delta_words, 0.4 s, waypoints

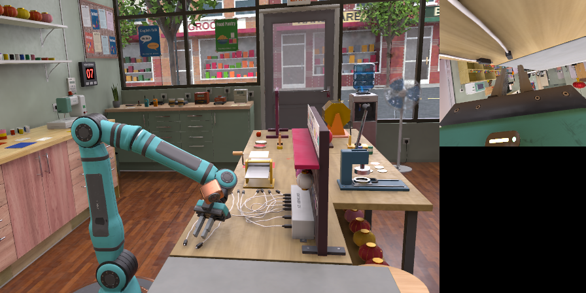R -92 566 1191, -40 57 -71, 87 0 -50, 22. Camera 611, -1 22 98, 100 4 0

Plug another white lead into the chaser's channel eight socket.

R down 23 away 1 tipaway 0
